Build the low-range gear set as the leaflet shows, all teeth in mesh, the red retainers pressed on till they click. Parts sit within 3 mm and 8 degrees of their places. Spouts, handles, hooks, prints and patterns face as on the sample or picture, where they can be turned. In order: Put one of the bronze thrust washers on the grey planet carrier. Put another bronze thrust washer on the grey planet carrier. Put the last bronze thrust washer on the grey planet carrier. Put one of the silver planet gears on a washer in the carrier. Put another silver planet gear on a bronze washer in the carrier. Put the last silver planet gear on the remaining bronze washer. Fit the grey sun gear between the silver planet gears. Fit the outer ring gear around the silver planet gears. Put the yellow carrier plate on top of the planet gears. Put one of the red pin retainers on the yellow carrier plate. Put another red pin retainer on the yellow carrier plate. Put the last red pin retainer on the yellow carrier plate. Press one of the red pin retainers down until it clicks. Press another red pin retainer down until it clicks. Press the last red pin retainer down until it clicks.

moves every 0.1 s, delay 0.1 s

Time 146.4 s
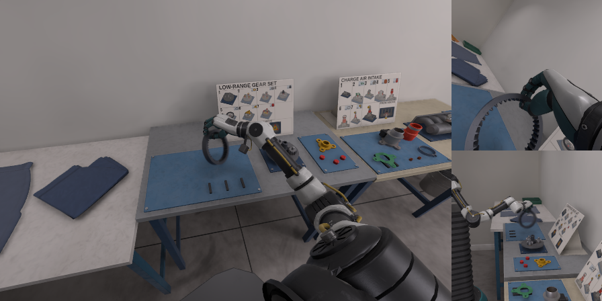C544 R482610394435570529436429528009t515531625i523555624m506556623r490543556l478542551e568607306 E467543

R527467503500497499500
R523472502500497499500
R519476501500497499500
R513481500
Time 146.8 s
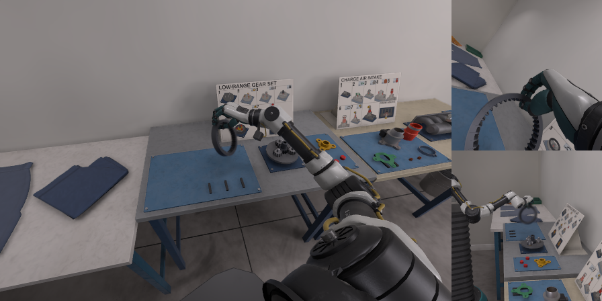C544 R492598396434571526434429526009t515531625i523555624m506556623r490543556l478542551e580593310 E467543

R510485500
R505490499500499499500
hold
hold
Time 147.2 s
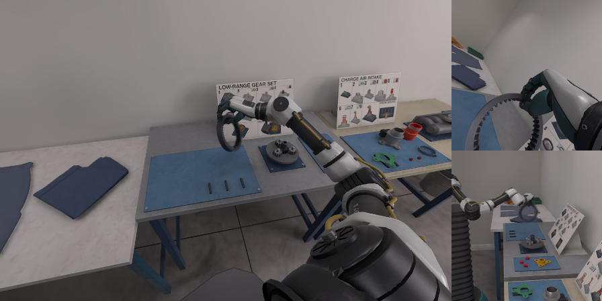C544 R495595396433570525434429525009t515531625i523555624m506556623r490543556l478542551e582590311 E467543

R500496498t503537483m499491497
hold
B499498499
B498493497
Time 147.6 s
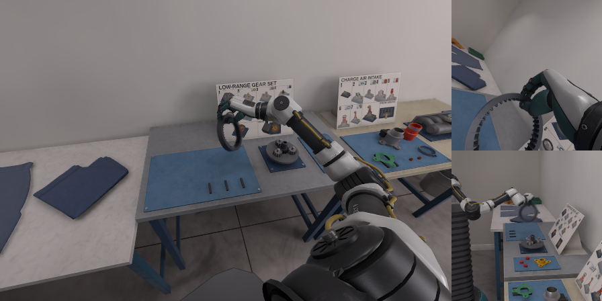C544 R495595396433570524434429525009t514531625i523555624m506556624r490543556l478542551e582590311 E467543

B495485495
B493477492
Rt503535483i499492497m500492496 B490471489
B488466487
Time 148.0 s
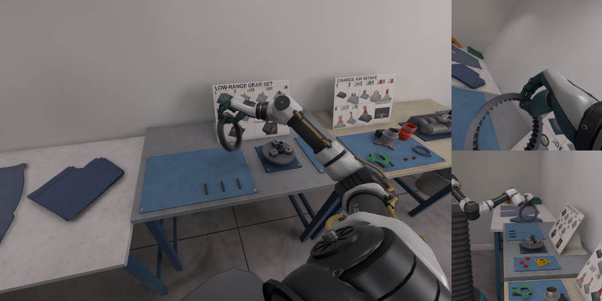C544 R496595397433570524434429525009t515531625i523555624m506556624r490543556l478542551e586590312 E467543

B486462486
B486460486
Rt503537482i498491497 B486460485
Rt503538481m499491496 B487461486
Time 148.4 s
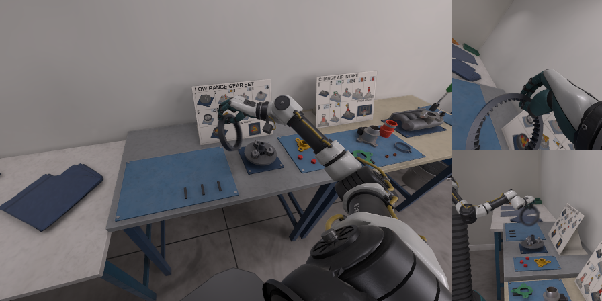C544 R496595397433570524434429525009t515531625i523555624m507556624r490543556l478542551e582590311 E467543

Ri498490496 B488465487
B490470489
B492477491
B495484494
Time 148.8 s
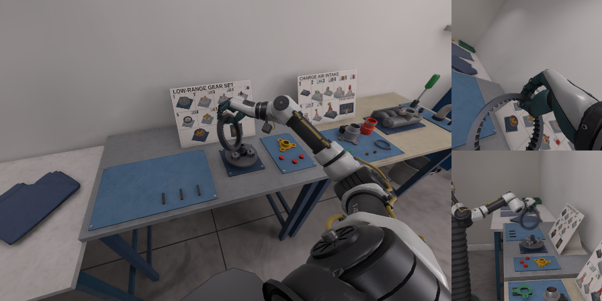C544 R495595396433570524434429525009t514532624i523555624m507556624r490543556l478542551e582590311 E467543

B498492497
hold
hold
hold
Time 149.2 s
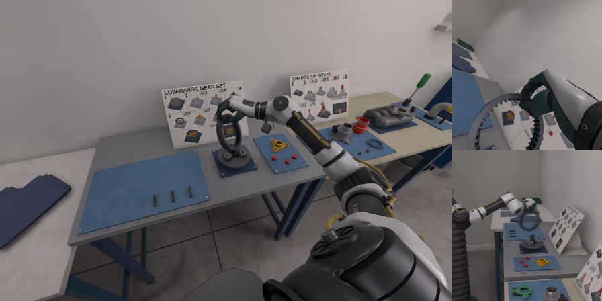C544 R495594396433570524434429524009t514532624i523555624m507556624r490543556l478542551e581590311 E467543

hold
hold
hold
hold
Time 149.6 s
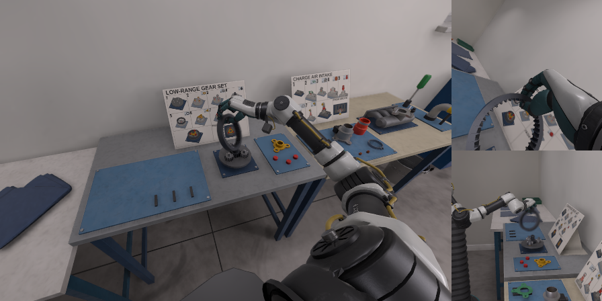C544 R496595397433570524434429525009t514532624i523555624m507556624r490543556l478542551e582590311 E467543

hold
hold
Rt505538481
hold
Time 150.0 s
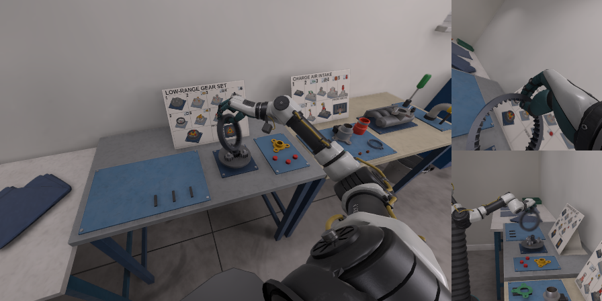C544 R495595396433570524434429525009t514532624i523555624m507556624r490543556l478542551e582590311 E467543

R500497498
R500502498
R503506498
R513505500500498499500
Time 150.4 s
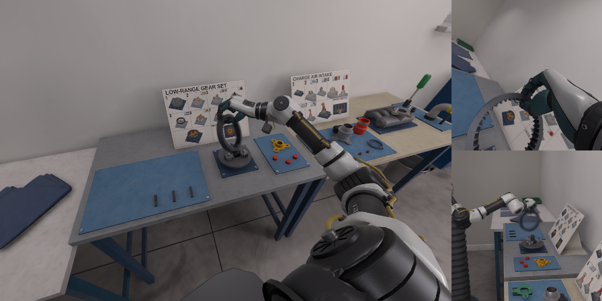C544 R495596397433570524434429525009t515532625i523556624m507556624r490543556l478542551e581591311 E467543

R525503502500497499500
R535506504500496499500
R537513504500495499500t504539480m499491497
R533517504
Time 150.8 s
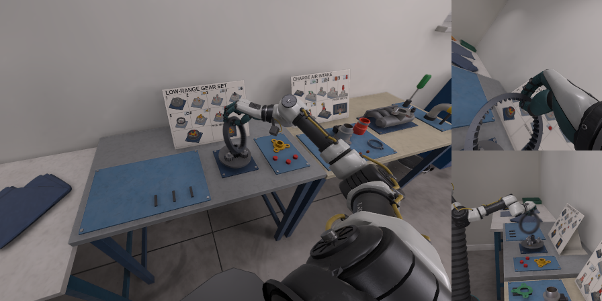C544 R505600398432570522433429522009t515532624i523556624m507556624r490543556l478542551e585586311 E467543

R523516502500497499500
R513513500i499491497
R505509498499498498500t504538481m499492497
R501503497
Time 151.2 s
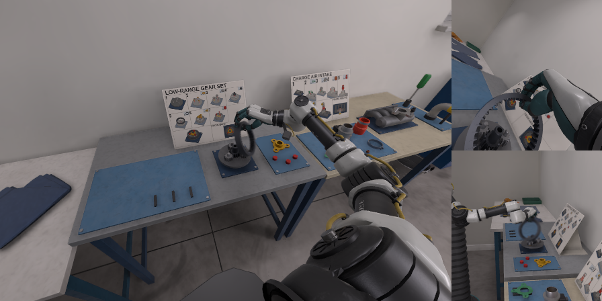C544 R513607400432570520433429519009t515532624i523556624m507556624r490543556l478542551e584587311 E467543

Rt503537482i499491497
R501496498500500499500
hold
Rt503535483i499493497m499493497
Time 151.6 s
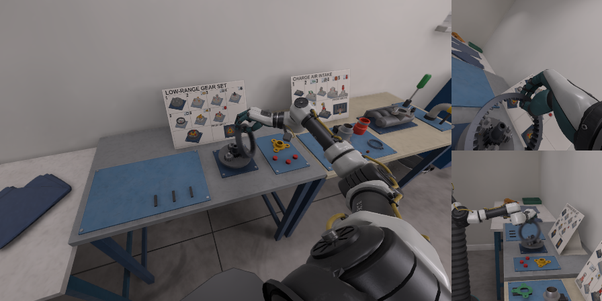C544 R513608399432571519432429519009t515532625i524556625m506556624r490543556l478542551e583587312 E467543

Ri499494498m499494498
R500499498
R500504499500499499500t503536483i498493498
R500509499
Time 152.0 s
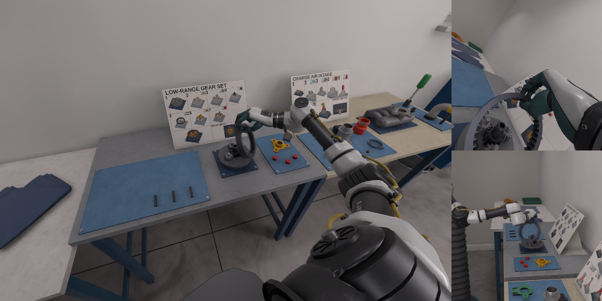C544 R513609400432571519432429519009t515532624i524556625m506557624r490543556l478542551e582588312 E467543

R499510499
R498510499500499498500
R498507499499500497500
R494505499498500494500t503534484i499492497
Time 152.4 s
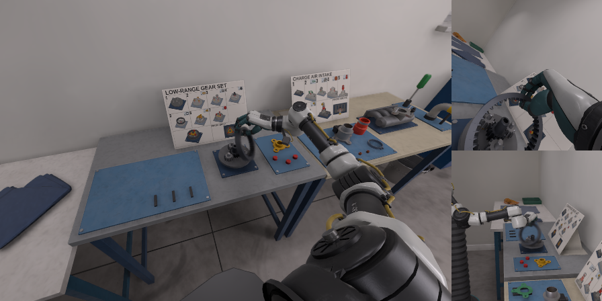C544 R513614400432571518432429519009t515532624i523556625m506557624r490543556l478542551e580590312 E467543

R490503500498500490500
R485504501497500486500
R481506503496500483500
R478509504495500480500
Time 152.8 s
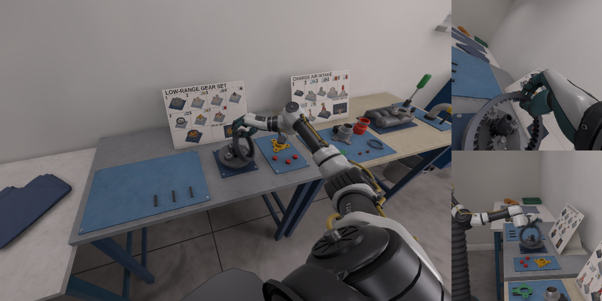C544 R509618401441579515423439521009t515532624i523556625m506557625r490543556l478542551e573595314 E467543

R478511505495500479500
R478513504495500478500
R479514504495501478500
R482514503495501479500
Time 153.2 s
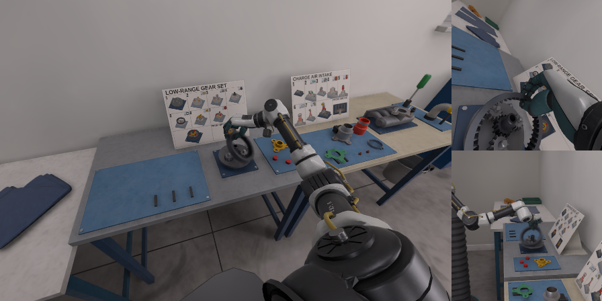C544 R501624403463593509411462524009t515532624i524557625m506557625r490543556l478542551e557600319 E467543

R485513503495501481500
R489510501496500485500
R491507500497500488500
R495502499499500492500
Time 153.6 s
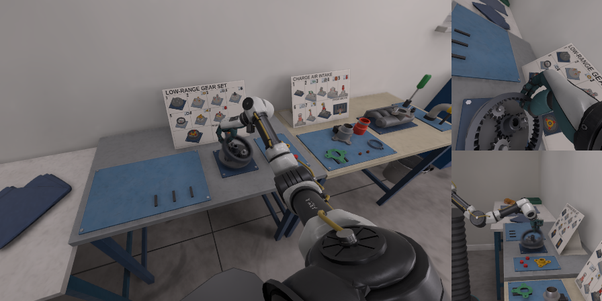C544 R497631404484599503405484526009t515533624i524557625m506558625r490543556l478542551e543600322 E467543

hold
R500496498
hold
hold
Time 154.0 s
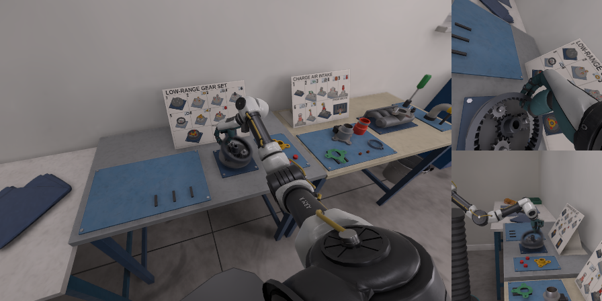C544 R496632405488599503404488526009t515533624i524557625m506558625r490543556l478542551e541600322 E467543

R498499499499500496500t503534483m500492497
R496502499498500494500
R494505499498500492500
R495506499498501491500
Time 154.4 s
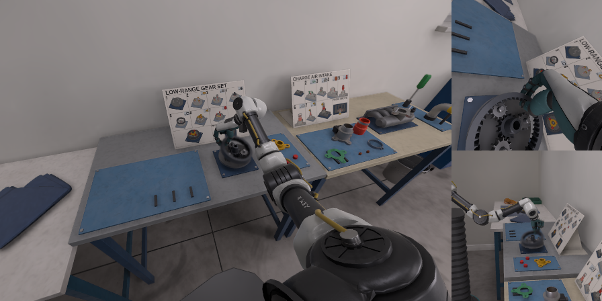C544 R495634405492600501404492527009t515533624i524557625m506558625r490543556l478542551e539600323 E467543

R495506499498501490500
R496506499498501490500t503535482i498490496m499490496
R496506499498500491500
R496506499498500491500
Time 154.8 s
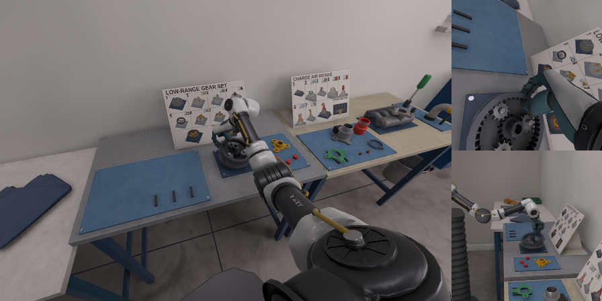C544 R494638405503600499404503528009t515534624i524558625m506558625r490543556l478542551e532599324 E467543

R497506499498500491500t504536482i498489496m499489496
R497506499498500490500t504536481i498488496
R498506499498500490500
R498506498498500490500
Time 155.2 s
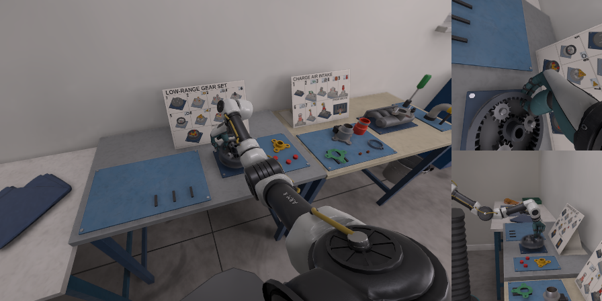C544 R494642405515599495405516527009t515534624i523558625m506559625r490543556l478542551e524595325 E467543

R498505498498500491500
R498504498499500492500
Rt504535482
hold
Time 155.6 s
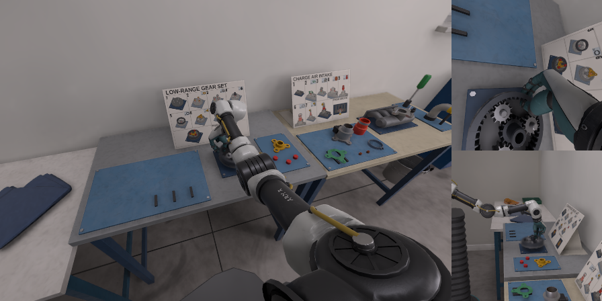C544 R493645406523597494407524527009t515534624i523558625m506558625r490543556l478542551e519592327 E467543

R500498497
R500498497499500499500
hold
hold
hold
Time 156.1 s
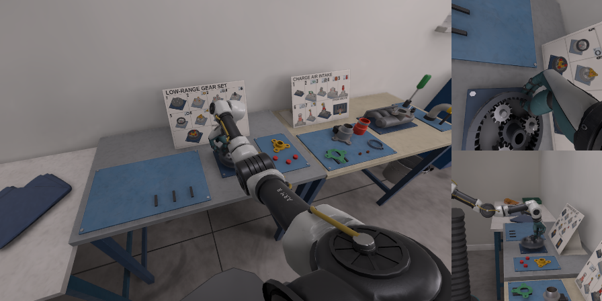C544 R493645406523597494407524527009t515534624i523558625m506558625r490543556l478542551e519592327 E467543

R500499497500500500500t502519493i499494498m500495498
Rt500501500i500499500m500499500
R500498497t500498500i500502500m500502500
Rt500497499i500505500m500505500
Rt500496499i500507500m500507501r500499502l500499501
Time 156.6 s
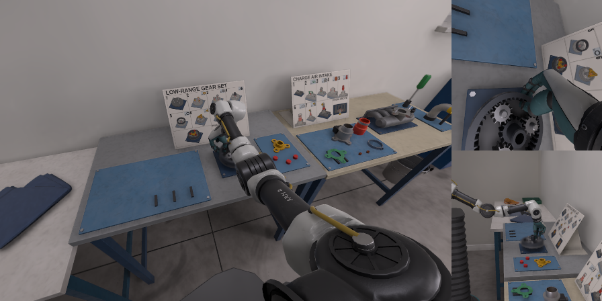C544 R493645406523597494407523527012t514531625i523558625m506558624r490543556l478542551e519593327 E467543

R500496498i500507500m500508501r501496503l501497503
R500489499t501499500i500503500m500504501r500499505l501498505
R500481499m501500500r500499503l501499503
R500474499r500501505l500500502
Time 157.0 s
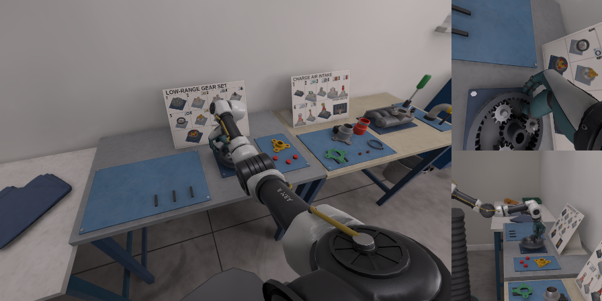C544 R494643405523597494407524527023t515527624i523565625m506566625r490541560l479539555e519592327 E467543

R500473498l500500502
R500480498
R500490498r500500502l501500502
hold
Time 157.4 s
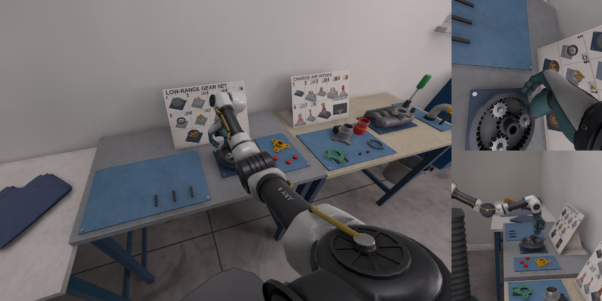C544 R493635406523597494407524527022t515528624i523565625m507565625r490541564l478539557e520591328 E467543

Rr500499501l500500502
Rr500499501
R501494499t500487500i500513500m500513500l500500501
R504488499500502500500i500514500m500514500
R514482502501508501500t500489500
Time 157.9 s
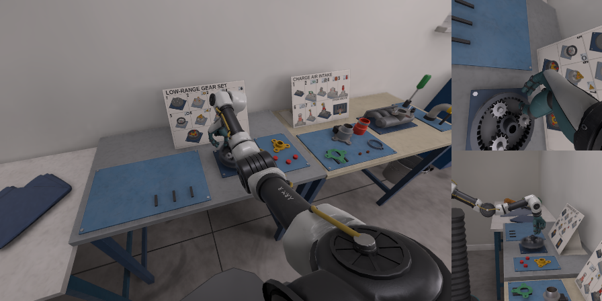C544 R494635406523597494407524527036t515521624i523572625m507572625r490540566l478539559e520591328 E467543

R530480506501517502500
R545485510501525503500
R554493513502530504500
R556502513503531505500
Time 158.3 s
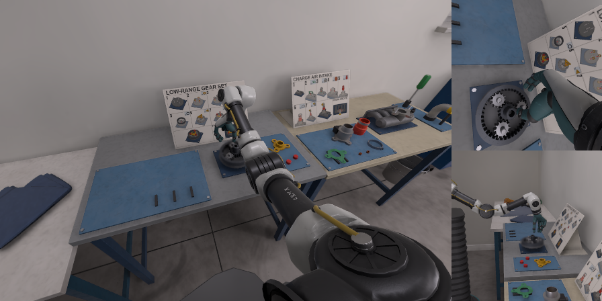C544 R503629408520598491413522544050t515514624i523579625m507579625r490540566l478539559e528593328 E467543

R556506514504532504500
R555506513504531504500
R555507513504532503500
R556507512505532503500
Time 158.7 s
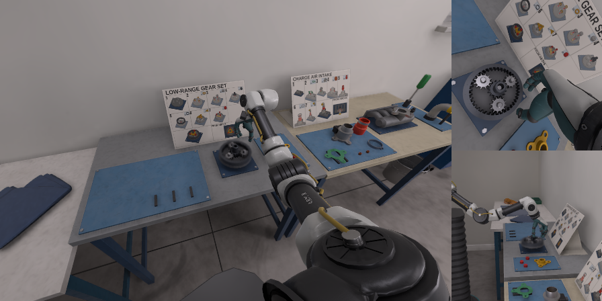C544 R523631414510599488436515576050t515514624i523579625m507579625r490540566l478539559e544597325 E467543

R556507512505532502500
R556507512505532501500
R555507513505531501500
R553509512505530500500
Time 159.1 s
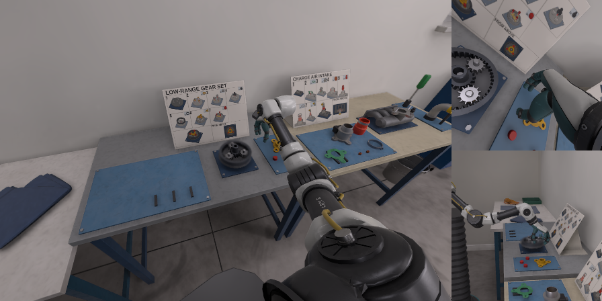C544 R544634419502600492472508596050t515514624i523579625m507579625r490540566l478539559e556597321 E467543

R550510511505529500500
R542513508505525499500
R532517506504519499500
R521518503503512499500
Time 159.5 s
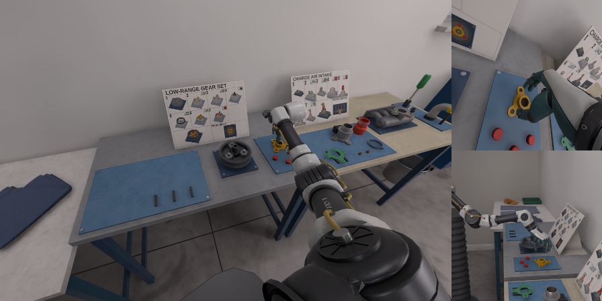C544 R563639424499600498510502600050t515514624i523579625m507579625r490540566l478539559e560597321 E467543

R510516501501507500500
R503510499
hold
R499499498
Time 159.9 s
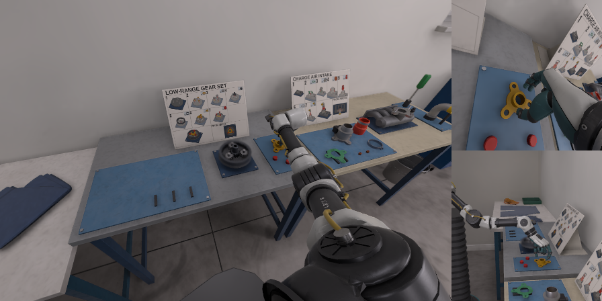C544 R569646426499600499521501598050t515514624i523579625m507579625r490540566l478539559e557597321 E467543

hold
hold
R499503498
R498507498
R498509498
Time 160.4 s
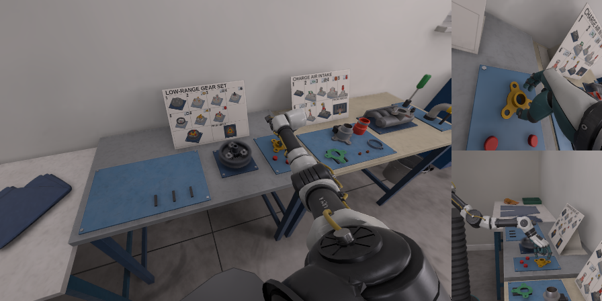C544 R569646426500600500521500598050t515514624i523579625m507579625r490540566l478539559e557597321 E467543

R499507498
R500506498
R500505498
R500503498
